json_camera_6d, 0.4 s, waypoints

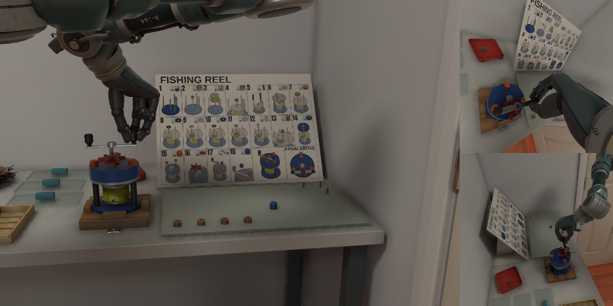R -189 -36 846, -1 97 26, 56 -20 80, 6, tips 15 37 124, 24 56 125, 6 59 125, -10 43 56, -22 42 51. Base. Camera 361, 1 -97 -26
{"arm": {"position": [-0.189, -0.036, 0.846], "rotation": [-0.826, -0.156, 0.542, 0.564, -0.203, 0.800], "gripper": 0.006, "thumb": [0.015, 0.037, 0.124], "index": [0.024, 0.056, 0.125], "middle": [0.006, 0.059, 0.125], "ring": [-0.010, 0.043, 0.056], "little": [-0.022, 0.042, 0.051]}, "base": [0.000, 0.000, 0.000]}

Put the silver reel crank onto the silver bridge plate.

{"arm": {"position": [-0.189, -0.034, 0.846], "rotation": [-0.826, -0.156, 0.542, 0.564, -0.204, 0.800], "gripper": 0.000, "thumb": [0.016, 0.052, 0.119], "index": [0.022, 0.049, 0.123], "middle": [0.005, 0.051, 0.122], "ring": [-0.010, 0.043, 0.055], "little": [-0.021, 0.041, 0.051]}, "base": [0.000, 0.000, 0.000]}
